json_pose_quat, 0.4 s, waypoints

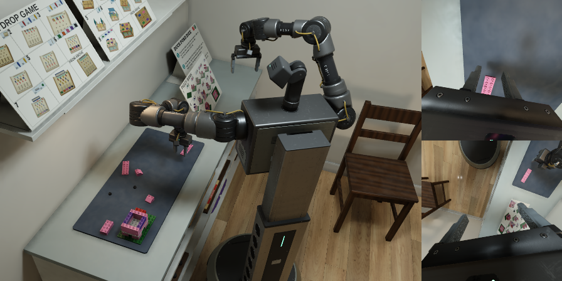R 453 61 1299, 0 0 -100, 0 100 0, 110. L 381 380 867, 0 0 -100, 60 80 0, 46. Base. Camera -1102 649 2266, 73 -21 -66, -22 -97 6
{"right": {"position": [0.453, 0.061, 1.299], "rotation": [0.000, 0.000, 1.000, -0.001], "gripper": 0.110}, "left": {"position": [0.381, 0.380, 0.867], "rotation": [0.001, -0.317, -0.948, 0.001], "gripper": 0.046}, "base": [0.000, 0.000, 0.000]}

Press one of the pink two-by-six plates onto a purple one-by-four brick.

{"right": {"position": [0.453, 0.061, 1.298]}, "left": {"position": [0.452, 0.333, 0.852], "rotation": [-0.002, -0.324, -0.946, 0.001]}}
